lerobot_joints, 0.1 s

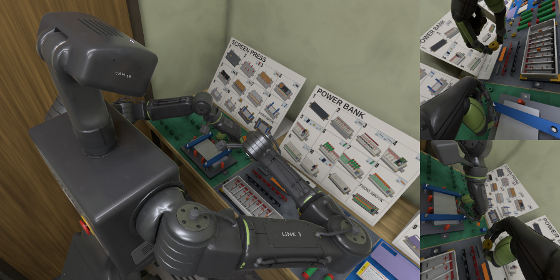R joints 70 40 -82 119 39 -63 44, 466 -48 138, 17 -1 -98, 76 64 13, 18, tips 14 30 124, 24 63 125, 6 64 125, -10 43 56, -22 42 51. L joints 40 31 -49 102 51 -67 -1, 487 74 58, 0 0 -100, -64 77 0, 4, tips 18 -33 106, 18 -60 108, 6 -44 64, -10 -41 58, -22 -41 52. Torso joints 459. Base. Camera -83 -402 862, 49 50 -72, 72 -69 1
{"right_j1.pos": 69.8, "right_j2.pos": 39.9, "right_j3.pos": -82.3, "right_j4.pos": 119.4, "right_j5.pos": 39.3, "right_j6.pos": -62.8, "right_j7.pos": 43.7, "right_grip.pos": 19, "right_thumb_x.pos": 14.5, "right_thumb_y.pos": 30.2, "right_thumb_z.pos": 123.9, "right_index_x.pos": 24.0, "right_index_y.pos": 63.0, "right_index_z.pos": 125.0, "right_middle_x.pos": 6.4, "right_middle_y.pos": 63.7, "right_middle_z.pos": 124.7, "right_ring_x.pos": -9.9, "right_ring_y.pos": 43.0, "right_ring_z.pos": 56.1, "right_little_x.pos": -22.0, "right_little_y.pos": 42.1, "right_little_z.pos": 50.6, "left_j1.pos": 40.4, "left_j2.pos": 31.4, "left_j3.pos": -49.2, "left_j4.pos": 101.5, "left_j5.pos": 50.9, "left_j6.pos": -67.4, "left_j7.pos": -0.6, "left_grip.pos": 5, "left_thumb_x.pos": 17.7, "left_thumb_y.pos": -32.7, "left_thumb_z.pos": 106.4, "left_index_x.pos": 18.5, "left_index_y.pos": -59.7, "left_index_z.pos": 107.7, "left_middle_x.pos": 6.5, "left_middle_y.pos": -44.3, "left_middle_z.pos": 64.4, "left_ring_x.pos": -9.6, "left_ring_y.pos": -41.5, "left_ring_z.pos": 57.7, "left_little_x.pos": -21.9, "left_little_y.pos": -40.9, "left_little_z.pos": 52.0, "t1.pos": 458.8, "forward.pos": 0.0, "left.pos": 0.0, "turn_left.pos": 0.0}

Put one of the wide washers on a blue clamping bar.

{"right_j1.pos": 69.8, "right_j2.pos": 39.8, "right_j3.pos": -82.3, "right_j4.pos": 119.4, "right_j5.pos": 39.3, "right_j6.pos": -62.8, "right_j7.pos": 43.7, "right_grip.pos": 4, "right_thumb_x.pos": 15.8, "right_thumb_y.pos": 39.6, "right_thumb_z.pos": 121.3, "right_index_x.pos": 23.2, "right_index_y.pos": 58.2, "right_index_z.pos": 123.7, "right_middle_x.pos": 6.2, "right_middle_y.pos": 59.1, "right_middle_z.pos": 122.9, "right_ring_x.pos": -10.1, "right_ring_y.pos": 42.4, "right_ring_z.pos": 55.9, "right_little_x.pos": -21.4, "right_little_y.pos": 41.3, "right_little_z.pos": 51.0, "left_j1.pos": 40.0, "left_j2.pos": 31.4, "left_j3.pos": -49.4, "left_j4.pos": 101.4, "left_j5.pos": 50.5, "left_j6.pos": -66.9, "left_j7.pos": -0.6, "left_grip.pos": 0, "left_thumb_x.pos": 18.0, "left_thumb_y.pos": -35.8, "left_thumb_z.pos": 104.4, "left_index_x.pos": 19.1, "left_index_y.pos": -55.8, "left_index_z.pos": 105.8, "left_middle_x.pos": 6.5, "left_middle_y.pos": -44.3, "left_middle_z.pos": 64.3, "left_ring_x.pos": -9.7, "left_ring_y.pos": -40.8, "left_ring_z.pos": 58.4, "left_little_x.pos": -21.5, "left_little_y.pos": -41.0, "left_little_z.pos": 52.3, "t1.pos": 458.8, "forward.pos": 0.0, "left.pos": 0.0, "turn_left.pos": 0.0}
